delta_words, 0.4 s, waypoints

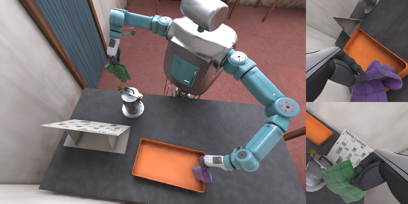R -200 583 611, 0 100 0, -37 0 -93, 0, tips 14 36 124, 21 51 125, 5 51 125. L 297 819 92, -4 98 -19, 98 0 -22, 1, tips 15 -36 125, 22 -51 126, 5 -53 126. Base. Camera 965, 1 86 51, 100 -2 0

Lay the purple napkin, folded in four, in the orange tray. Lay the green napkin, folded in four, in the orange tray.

R open 1t502510497i499493497m500496498 L left 85 down 85 away 19 tipaway 0 close 1t501485495i498509496m500506497 B500500500
